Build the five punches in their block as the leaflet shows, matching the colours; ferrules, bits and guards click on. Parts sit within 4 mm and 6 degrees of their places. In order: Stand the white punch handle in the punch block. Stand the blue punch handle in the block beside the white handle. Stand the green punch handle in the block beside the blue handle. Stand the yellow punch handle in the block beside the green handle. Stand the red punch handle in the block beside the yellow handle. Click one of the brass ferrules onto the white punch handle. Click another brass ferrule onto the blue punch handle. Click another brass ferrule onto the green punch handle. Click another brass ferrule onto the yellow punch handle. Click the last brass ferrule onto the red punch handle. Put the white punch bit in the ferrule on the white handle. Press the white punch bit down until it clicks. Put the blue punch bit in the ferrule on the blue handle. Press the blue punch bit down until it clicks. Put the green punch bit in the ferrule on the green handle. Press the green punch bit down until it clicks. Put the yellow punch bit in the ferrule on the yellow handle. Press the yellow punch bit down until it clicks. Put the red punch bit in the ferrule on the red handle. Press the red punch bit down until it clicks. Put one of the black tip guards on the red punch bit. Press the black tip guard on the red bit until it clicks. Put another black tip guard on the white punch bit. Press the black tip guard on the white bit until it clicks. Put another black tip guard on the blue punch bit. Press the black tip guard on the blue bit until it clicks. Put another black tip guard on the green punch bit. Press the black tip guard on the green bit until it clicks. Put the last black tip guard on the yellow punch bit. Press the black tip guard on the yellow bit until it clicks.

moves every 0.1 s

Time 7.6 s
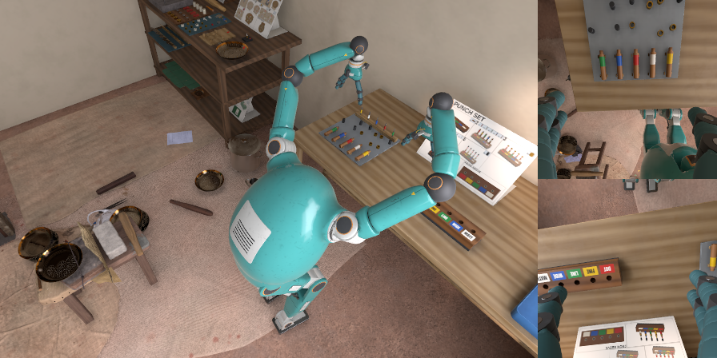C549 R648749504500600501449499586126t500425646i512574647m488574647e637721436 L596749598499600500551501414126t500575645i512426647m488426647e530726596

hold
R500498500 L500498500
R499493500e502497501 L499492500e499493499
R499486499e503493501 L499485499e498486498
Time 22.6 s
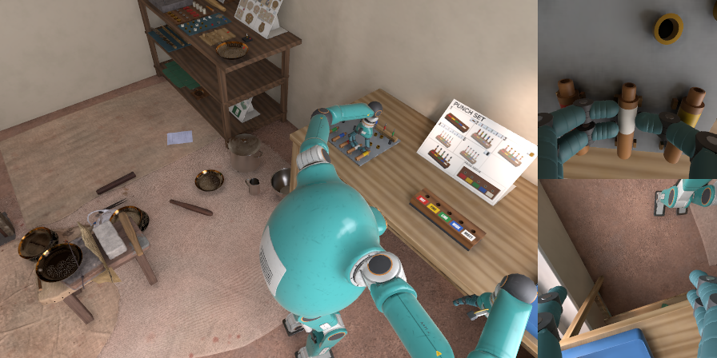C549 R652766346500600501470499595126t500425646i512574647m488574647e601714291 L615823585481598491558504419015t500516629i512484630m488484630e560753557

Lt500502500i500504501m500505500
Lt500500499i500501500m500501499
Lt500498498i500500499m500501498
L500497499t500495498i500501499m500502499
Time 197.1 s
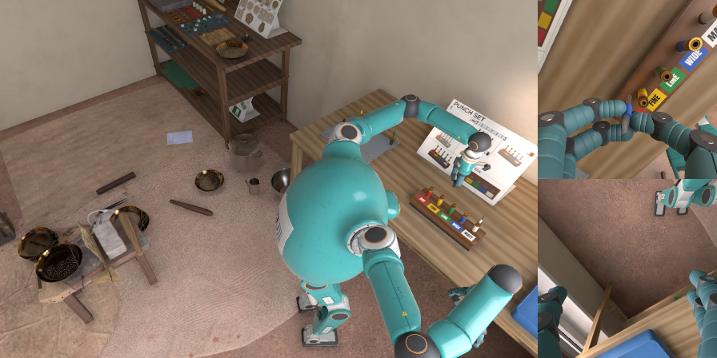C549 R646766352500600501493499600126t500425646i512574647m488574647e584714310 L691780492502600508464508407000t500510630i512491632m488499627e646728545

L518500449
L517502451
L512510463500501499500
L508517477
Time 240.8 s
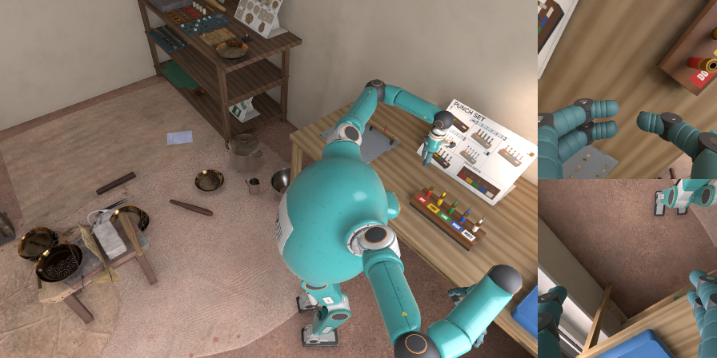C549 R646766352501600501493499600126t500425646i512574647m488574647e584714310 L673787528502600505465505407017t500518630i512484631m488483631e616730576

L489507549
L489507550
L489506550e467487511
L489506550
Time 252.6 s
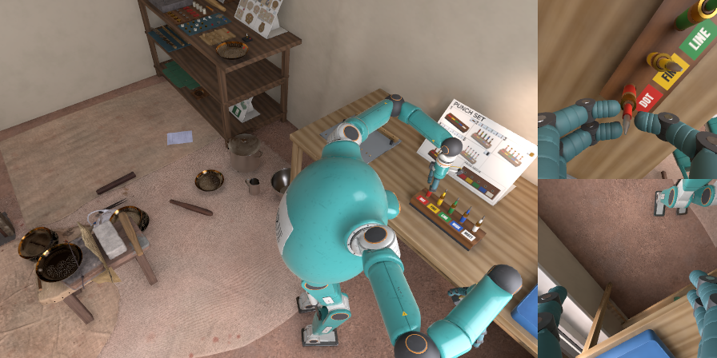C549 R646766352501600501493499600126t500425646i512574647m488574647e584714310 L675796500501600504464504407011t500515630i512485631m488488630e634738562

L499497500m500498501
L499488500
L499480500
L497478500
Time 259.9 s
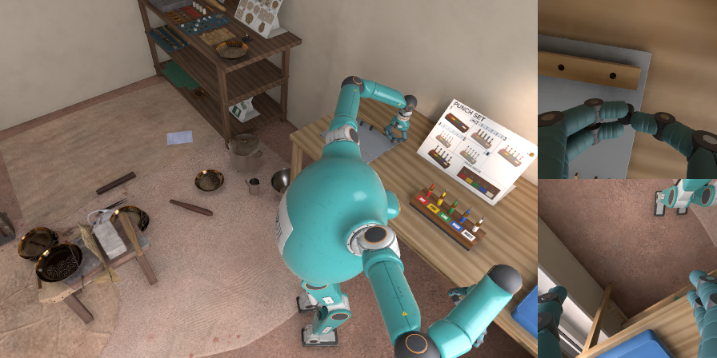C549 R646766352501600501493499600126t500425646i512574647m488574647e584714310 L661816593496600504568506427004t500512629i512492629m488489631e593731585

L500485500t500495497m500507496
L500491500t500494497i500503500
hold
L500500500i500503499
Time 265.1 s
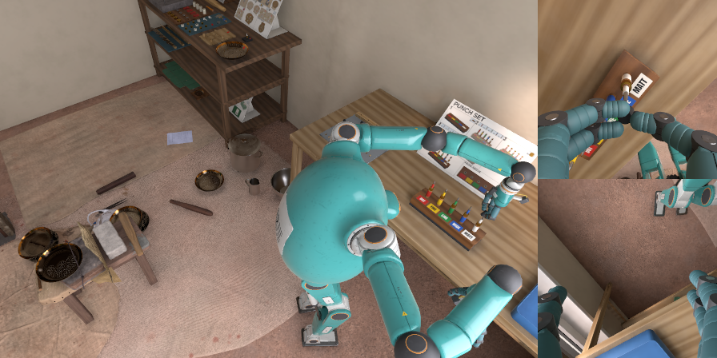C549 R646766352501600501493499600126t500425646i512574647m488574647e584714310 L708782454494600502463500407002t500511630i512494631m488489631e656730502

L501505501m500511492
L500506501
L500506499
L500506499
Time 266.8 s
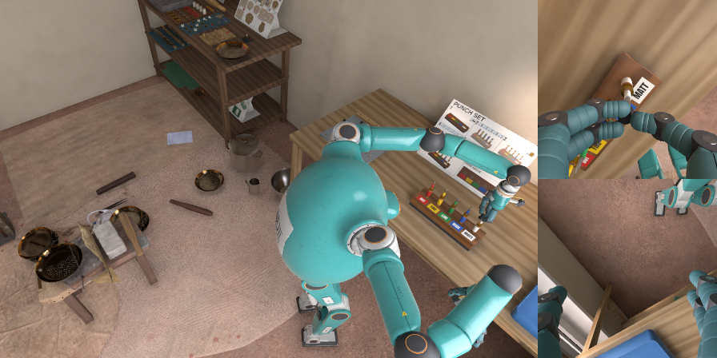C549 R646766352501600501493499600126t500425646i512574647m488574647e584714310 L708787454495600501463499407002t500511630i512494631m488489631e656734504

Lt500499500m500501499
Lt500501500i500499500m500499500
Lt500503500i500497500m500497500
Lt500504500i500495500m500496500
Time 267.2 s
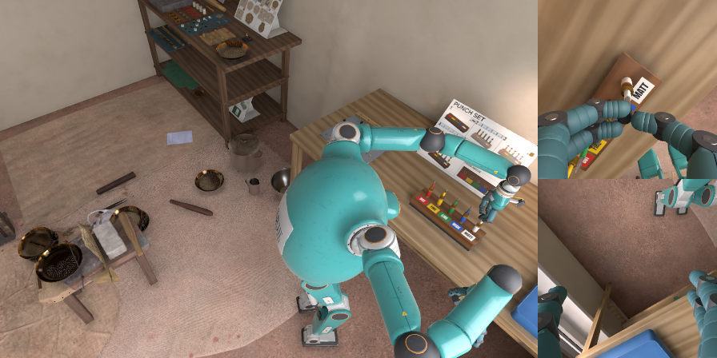C549 R646766352501600501493499600126t500425646i512574647m488574647e584714310 L708787454495600501463499407005t500513630i512494630m488488632e656734504

Lt500504500i500495500m500496500
Li500495501m500497500
Li500496500m500498499
hold
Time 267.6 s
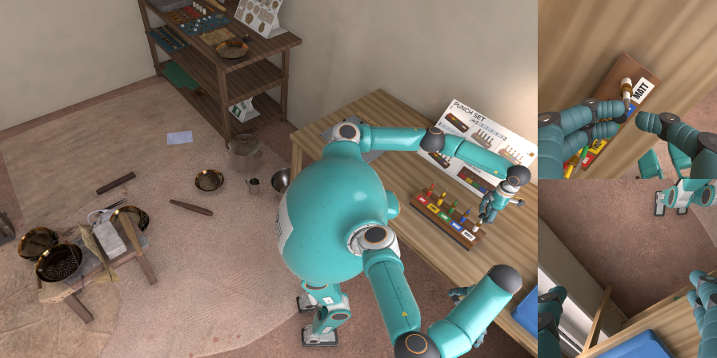C549 R646766352501600501493499600126t500425646i512574647m488574647e584714310 L708787454495600501463499407013t500516630i512489631m488483632e656734504

hold
L500498500
L500494500i500499501
L499492500
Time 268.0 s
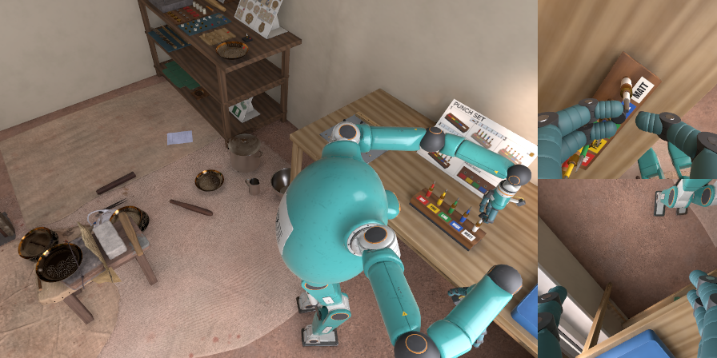C549 R646766352501600501493499600126t500425646i512574647m488574647e584714310 L708786454495600501463499407014t500517630i512488630m488482631e656733504

L498493502501500498500
L497495502502500496500t500494499i500504500
L498497502502500495500i500505500
L499500500502500496500t500495500i500505500
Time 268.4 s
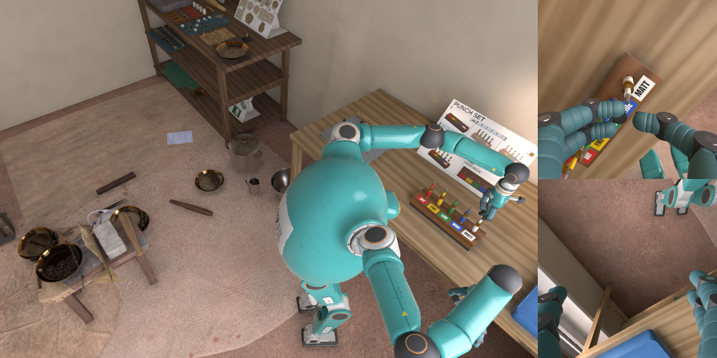C549 R646766352501600501493499600126t500425646i512574647m488574647e584714310 L707784455499600503463502407011t500514630i512489631m488482631e656732507

L500502500t500497500i500505500
L500505500t500497500i500504500
L500510500t500497500
L500513500t500497500
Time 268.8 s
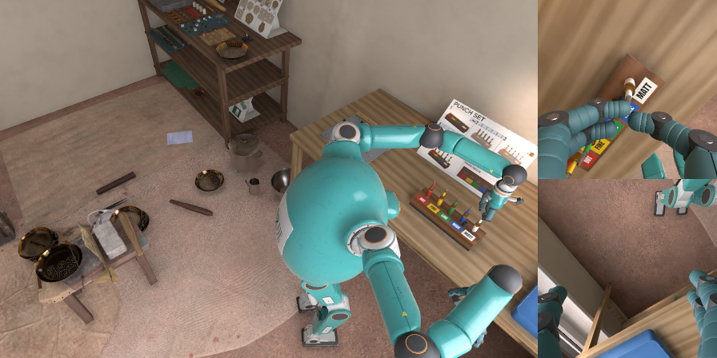C549 R646766352501600501493499600126t500425646i512574647m488574647e584714310 L707786455501600504463504407003t500509629i512495631m488483631e656733508

L500514500t500499500
L500511500t500499499i500501500m500503499
L499510500t500497497i500503500m500505498
L500504501t500494496i500504501m500507497
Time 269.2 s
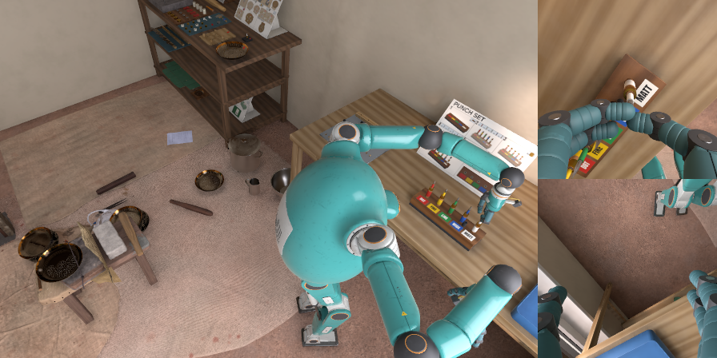C549 R646766352501600501493499600126t500425646i512574647m488574647e584714310 L707789455502600504463504407000t500508628i512498626m488485630e656734508

L501492501i500504501
L500484501
L500486500t500495497m500503499
hold
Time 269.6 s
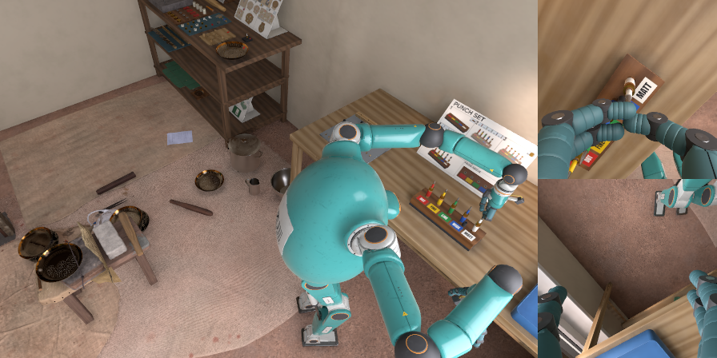C549 R646766352501600501493499600126t500425646i512574647m488574647e584714310 L707784455502600504463504407000t500505627i512499628m488490628e656732508

Lm500502500
Lt500495497
Lm500501500
L500501500
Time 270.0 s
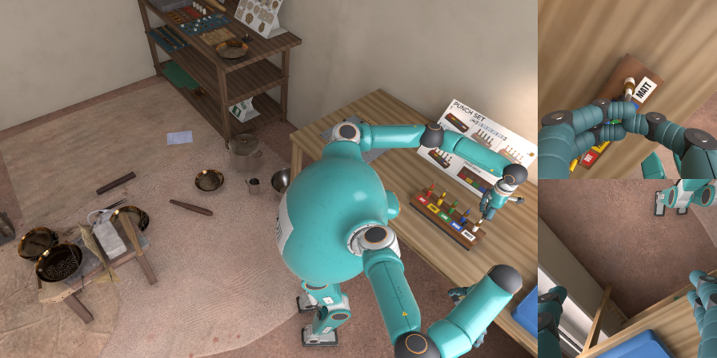C549 R646766352501600501493499600126t500425646i512574647m488574647e584714310 L707785455501600504463504407000t500503627i512499629m488492628e656732508

L500507500t500497498i500502499
L500514500t500501501i500499501m500497502
L500517500t500502501i500498501m500496502
L500515500i500498501
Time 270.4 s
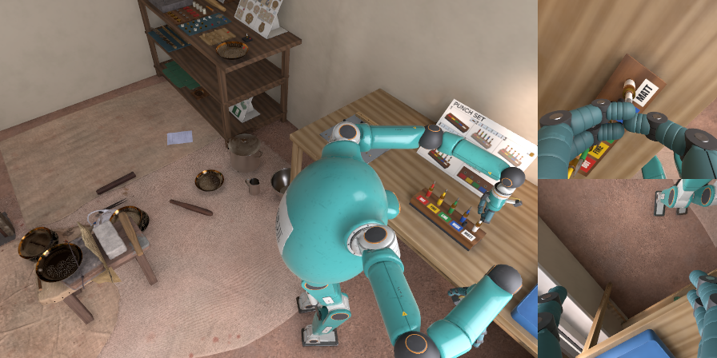C549 R646766352501600501493499600126t500425646i512574647m488574647e584714310 L707788455502600504463504407000t500505628i512499627m488490629e656734508

L499513501501500500500t500499500i500499502m500499501
L500509501t500496499i500501502m500503499
L500497501t500494498i500503501m500505498
L500486501i500504501
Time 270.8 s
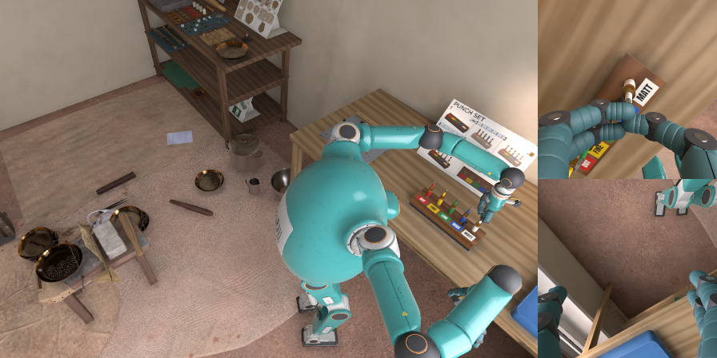C549 R646766352500600501493499600126t500425646i512574647m488574647e584714310 L707788455502600505463505407000t500503627i512498628m488492628e656734508

L501485501
L500491500
L499499500t500496497
hold
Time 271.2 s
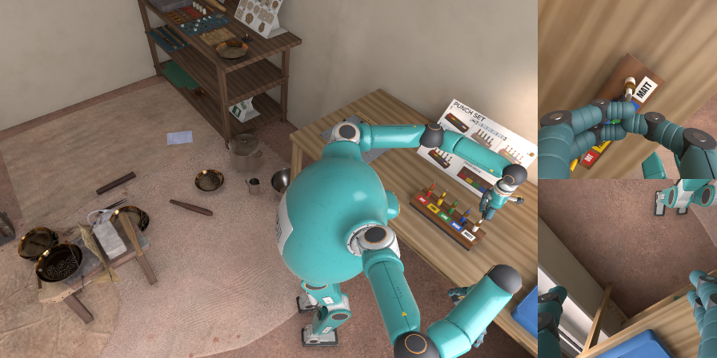C549 R646766352501600501493499600126t500425646i512574647m488574647e584714310 L707785455502600505463505407000t500503627i512498629m488492628e656732508

L500499500t500496498i500503499m500501500
L500494500500496500500t500509508i500491509m500490509
L500487500500492500500t500538520i500460520m500463519
L500484500500487500500t500560517i500448518m500446516
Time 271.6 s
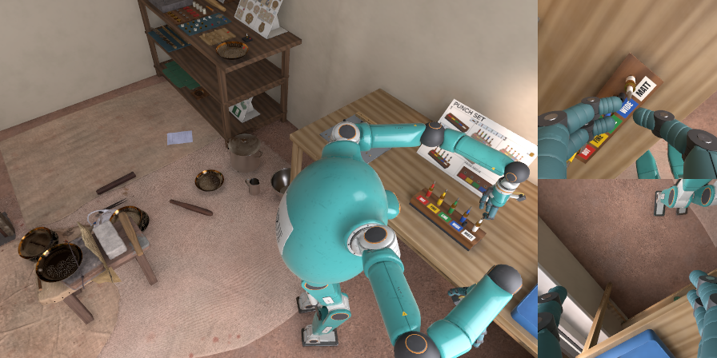C549 R646766352501600501493499600126t500425646i512574647m488574647e584714310 L707781455501600505471505404035t500525643i512476645m488470644e656730507

L499485499500483500500t500554508i500446507
L497491499499482500500t500533499m500472500
L497497499499481500500
L497500499500481500500m500494499
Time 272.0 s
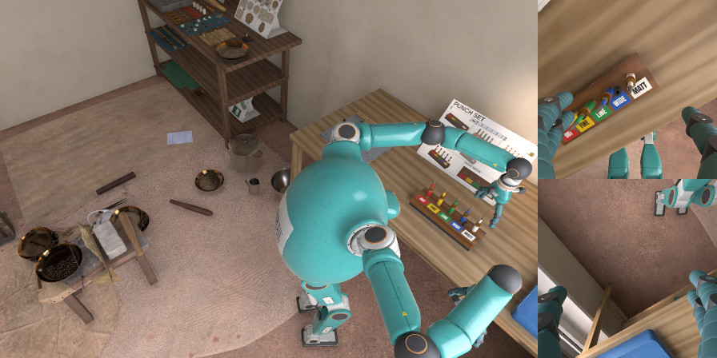C549 R646766352501600501493499600126t500425646i512574647m488574647e584714310 L706777455500600504500504400118t500569646i512434647m488433647e656728507

L496500498500482499500
L496500498500482499500
L497501499500481500500
L497501499500481500500
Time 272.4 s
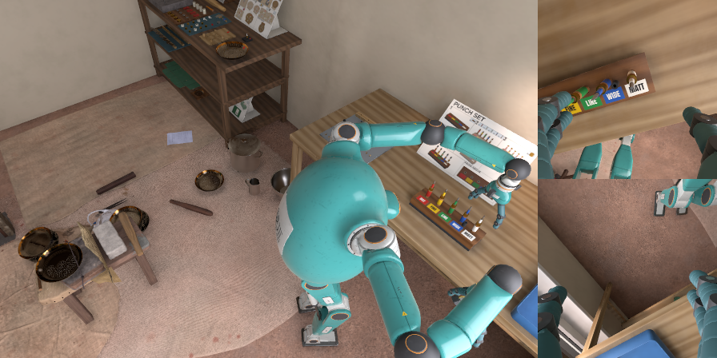C549 R646766352501600501493499600126t500425646i512574647m488574647e584714310 L704777454500600505528504404120t500570646i512433647m488432647e656728508

L497500499500482500500
L496500499499482500500
L496500499499481499500
L497500499500481499500
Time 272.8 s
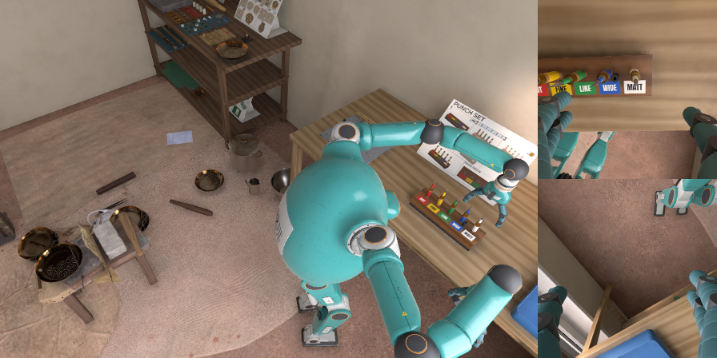C549 R646766352501600501493499600126t500425646i512574647m488574647e584714310 L703777453500600504554503416120t500570646i512433647m488432647e656728509

L497500499500482500500
L496500499500482500500
L497500499500481500500
L497501499499481500500
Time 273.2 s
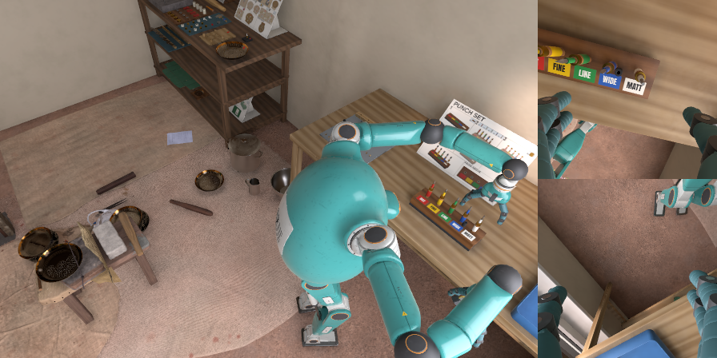C549 R646766352501600501493499600126t500425646i512574647m488574647e584714310 L701777453499600503576503435120t500570646i512433647m488432647e656728509

L496501499499481500500
L496500499500481500500
L496500498500482500500
L496500498500482499500
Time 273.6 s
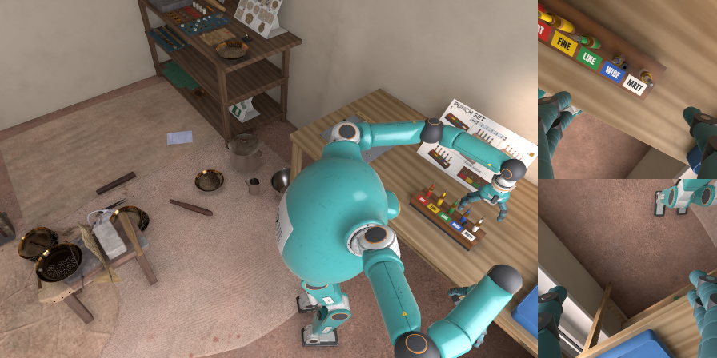C549 R646766352501600501493499600126t500425646i512574647m488574647e584714310 L700777452499600503590502456120t500570646i512433647m488432647e656728510

L497500499500481499500
L497500500500481500500
L497501499499482500500
L497500499499482500500
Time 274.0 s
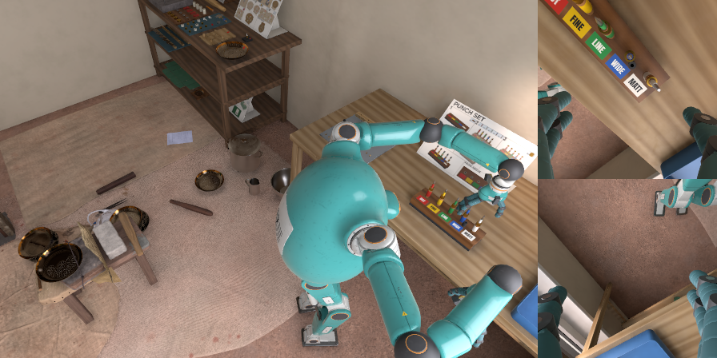C549 R646766352501600501493499600126t500425646i512574647m488574647e584714310 L698778452499600502599501486120t500570646i512433647m488432647e656728512

L497500499500481500500
L496500499500481499500
L496500499500482499500
L497500499500482500500
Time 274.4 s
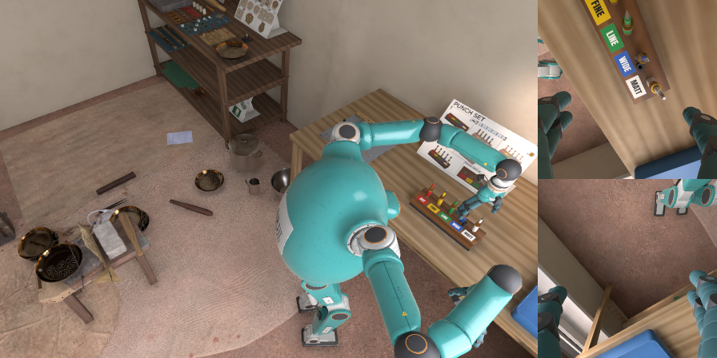C549 R646766352501600501493499600126t500425646i512574647m488574647e584714310 L697777452500600501599500515120t500570646i512433647m488432647e655728513

L497500498499481500500e500504501
L496500498499481500500
L496500499500482500500
L497500499500482500500
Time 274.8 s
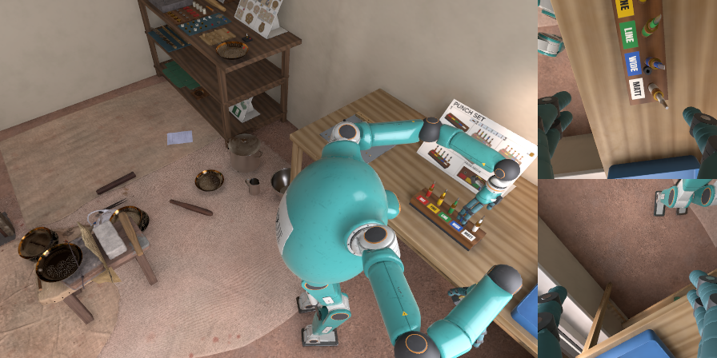C549 R646766352501600501493499600126t500425646i512574647m488574647e584714310 L695777451500600501592500539120t500570646i512433647m488432647e655729513

L497500499500481499500
L496500499500481499500
L496502499499483500500
L498512499499490500500
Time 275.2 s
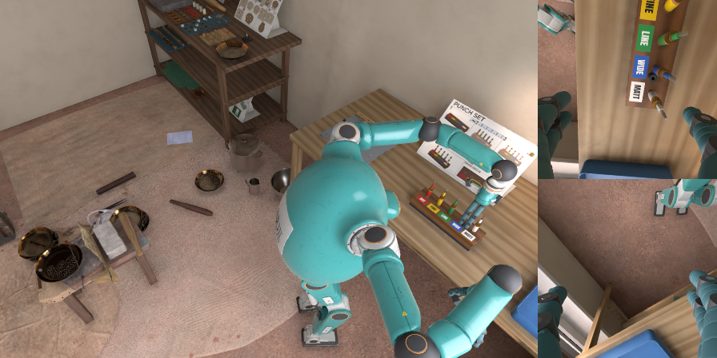C549 R646766352501600501493499600126t500425646i512574647m488574647e584714310 L694778450500600500576500565120t500570646i512433647m488432647e655730514

L500524500
L500533500
L500536500
L500528500
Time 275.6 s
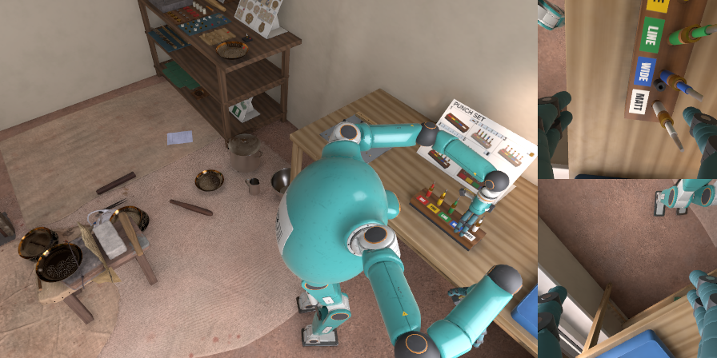C549 R646766352500600501493499600126t500425646i512574647m488574647e584714310 L694791451500600500575500566120t500570646i512433647m488432647e655737515

L500516500500500500500
L500507500
L500503500
hold
hold
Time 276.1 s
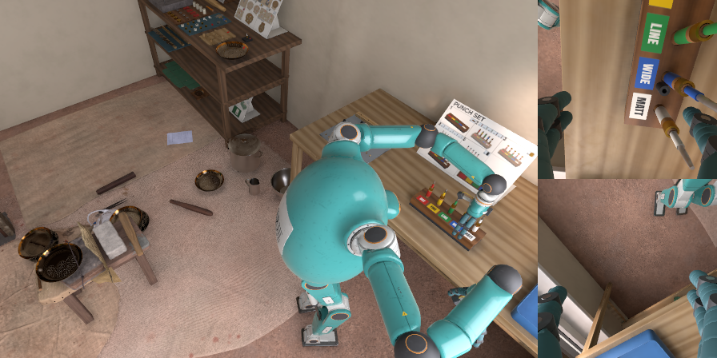C549 R646766352501600501493499600126t500425646i512574647m488574647e584714310 L694795450500600500575500566120t500570646i512433647m488432647e655739515

L500505500
L500512500
L500519500
L500523501
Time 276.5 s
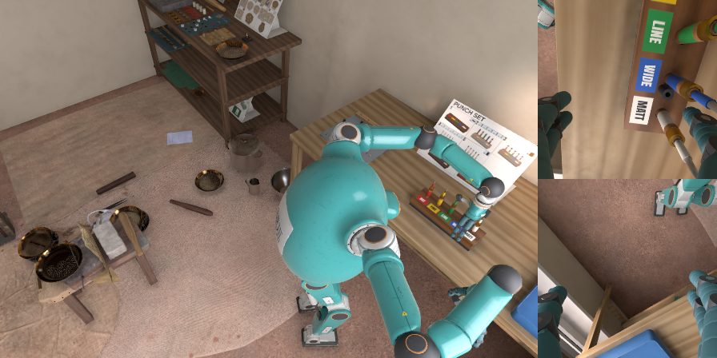C549 R646766352500600501493499600126t500425646i512574647m488574647e584714310 L694800450500600500575500566120t500570646i512433647m488432647e655742515

L500523501
L500518500
L500512499
L500507500
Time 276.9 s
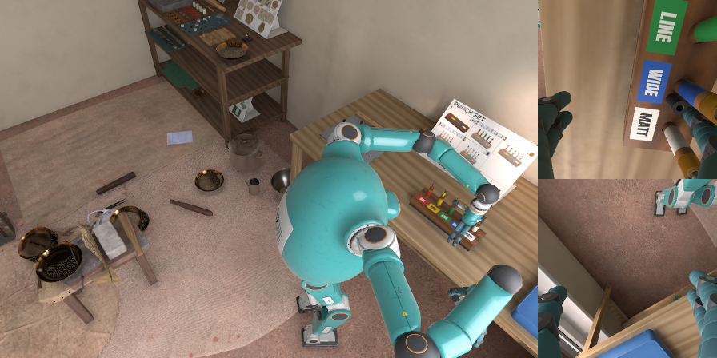C549 R646766352501600501493499600126t500425646i512574647m488574647e584714310 L694808450500600500575500566120t500570646i512433647m488432647e655746515

L499502500
L497500499
L495500498
L494500498
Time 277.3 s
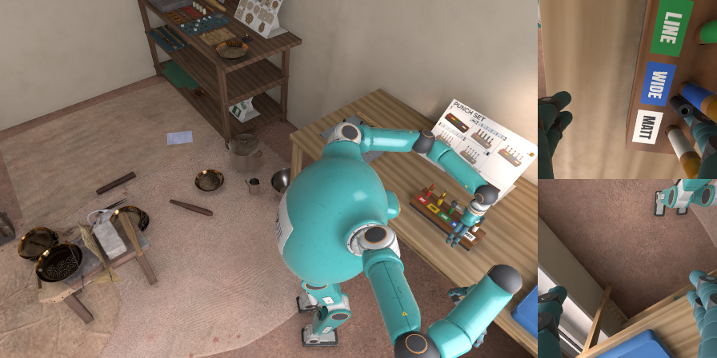C549 R646766352501600501493499600126t500425646i512574647m488574647e584714310 L692809450500600500575500566120t500570646i512433647m488432647e655746515

L494500498
L495500498
L495501497
L494500497
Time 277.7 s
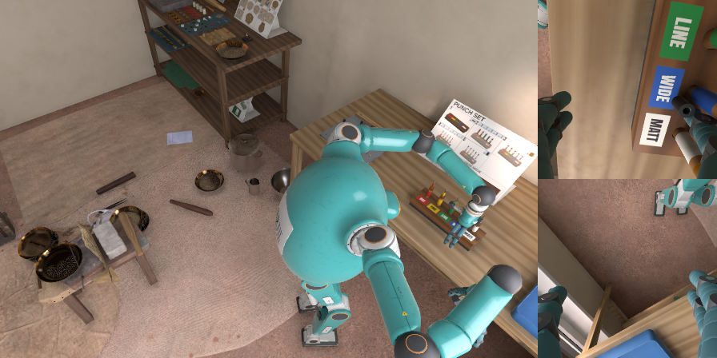C549 R646766352501600501493499600126t500425646i512574647m488574647e584714310 L690809449500600500575500566120t500570646i512433647m488432647e654747516

L494500498
L494500499
L494500500
L494500501
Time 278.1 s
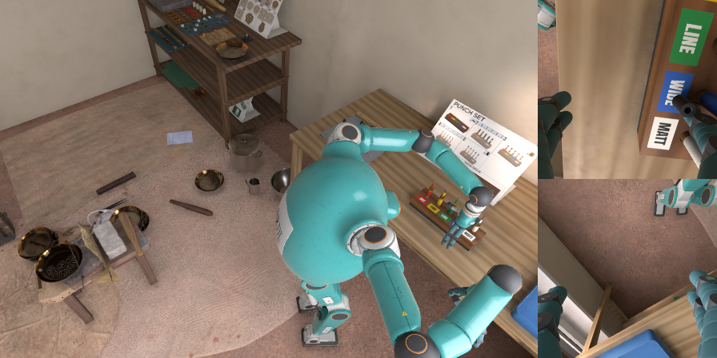C549 R646766352501600501493499600126t500425646i512574647m488574647e584714310 L687809449500600500575500566120t500570646i512433647m488432647e654747516

L494500501
L494500501
L494500501
L494500502
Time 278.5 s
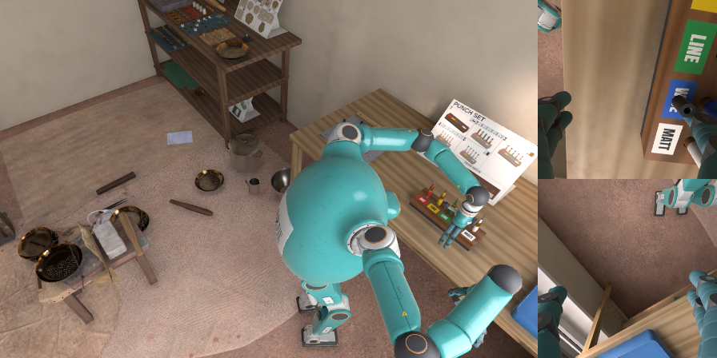C549 R646766352501600501493499600126t500425646i512574647m488574647e584714310 L685809449500600500575500566120t500570646i512433647m488432647e654747518

L496500502
L497500501
L499500500
L501499499
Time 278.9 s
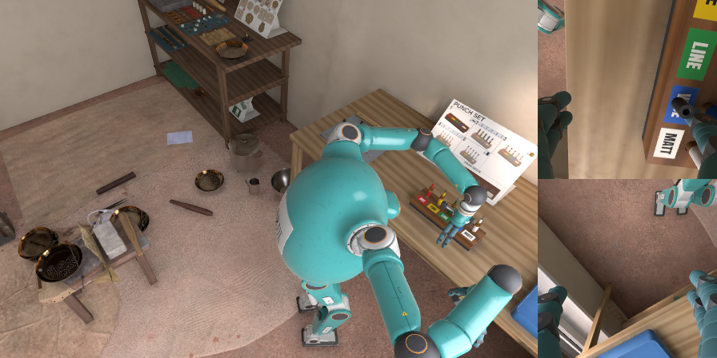C549 R646766352501600501493499600126t500425646i512574647m488574647e584714310 L683809450500600500575500566120t500570646i512433647m488432647e654747519

L502498499
L502498499
hold
hold
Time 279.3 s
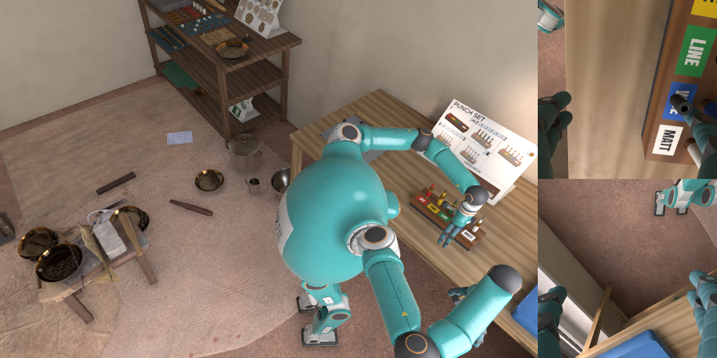C549 R646766352501600501493499600126t500425646i512574647m488574647e584714310 L684808449500600500575500566120t500570646i512433647m488432647e654747518

hold
L500493500
L500486500t500494500i500503500m500504500
L501485500500504500500t500487500i500511500m500512500
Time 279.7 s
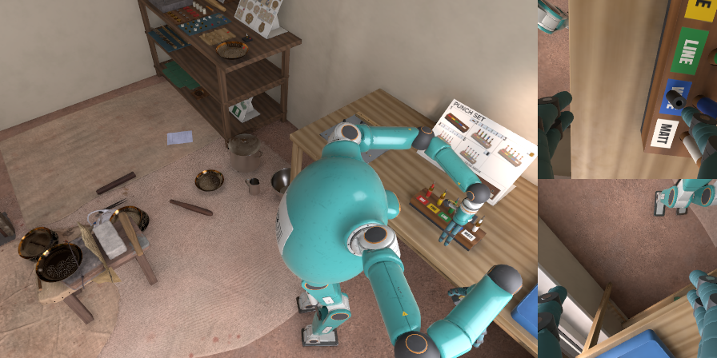C549 R646766352501600501493499600126t500425646i512574647m488574647e584714310 L684804449500600500576500565114t500566646i512435647m488435647e654745519

L500486500500508500500t500488500i500511500m500512500
L500484500500511500500t500492500i500511500m500512500
L500484500501512500500t500495500i500511500m500512500
L501488501501513500500t500496500i500511500m500512499
